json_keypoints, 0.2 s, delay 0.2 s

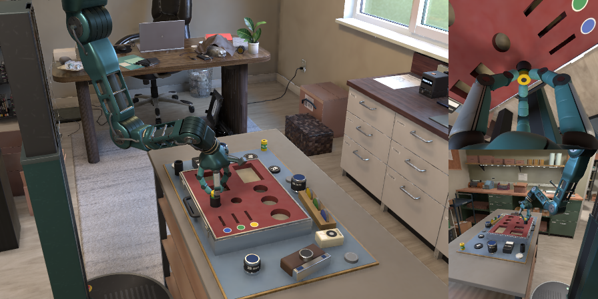R 377 -256 116, 1 0 -100, -94 -35 -1, 22, tips 0 -18 153, 18 10 152, -17 10 153. Base. Camera 15 -1437 885, 28 85 -45, 95 -32 -1
{"arm": {"points": [376.1, -255.5, 235.9, 397.2, -248.2, 116.2, 357.5, -262.9, 115.8], "thumb": [0.0, -18.1, 152.6], "index": [17.7, 10.2, 152.1], "middle": [-17.2, 9.9, 152.8]}, "base": [0.0, 0.0, 0.000]}

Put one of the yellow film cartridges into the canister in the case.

{"arm": {"points": [376.0, -255.8, 231.3, 390.1, -251.0, 111.4, 364.4, -260.6, 111.2], "thumb": [0.0, -15.0, 151.6], "index": [14.7, 9.2, 151.1], "middle": [-13.2, 8.9, 150.8]}}
